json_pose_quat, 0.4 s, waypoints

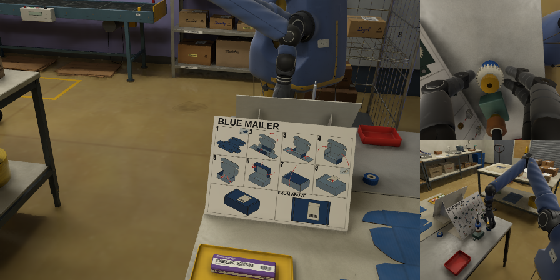R 413 -584 815, 0 0 -100, -41 91 0, 61, tips 0 -43 177, 15 41 178, -15 41 178. Base. Camera 1492 -1711 1529, -72 52 -47, 57 82 2
{"arm": {"position": [0.413, -0.584, 0.815], "rotation": [0.001, 0.210, -0.978, 0.001], "gripper": 0.061, "thumb": [0.000, -0.043, 0.177], "index": [0.015, 0.041, 0.178], "middle": [-0.015, 0.041, 0.178]}, "base": [0.000, 0.000, 0.000]}

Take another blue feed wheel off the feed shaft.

{"arm": {"position": [0.417, -0.571, 0.890], "rotation": [-0.068, 0.210, -0.975, -0.030], "gripper": 0.064, "thumb": [0.000, -0.044, 0.177], "index": [0.015, 0.042, 0.178], "middle": [-0.015, 0.042, 0.178]}}
